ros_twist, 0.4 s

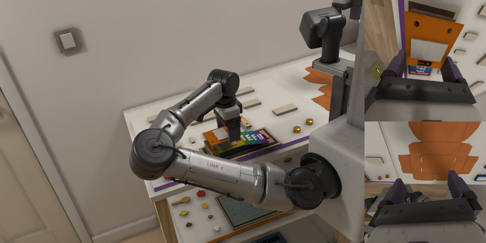R 402 -372 273, 0 0 -100, 0 -100 0, 94. L 342 223 88, 0 0 -100, 98 -20 0, 79. Base. Camera -381 684 684, 78 -33 -53, -48 -86 -16

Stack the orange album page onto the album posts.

right_twist: {linear: {x: 0.000, y: 0.000, z: 0.000}, angular: {x: 0.00, y: 0.00, z: 0.00}}
right_gripper: {position: 0.094}
left_twist: {linear: {x: 0.000, y: -0.003, z: -0.020}, angular: {x: 0.04, y: -0.01, z: 0.00}}
left_gripper: {position: 0.071}
cmd_vel: {linear: {x: 0.000, y: 0.000}, angular: {z: 0.000}}
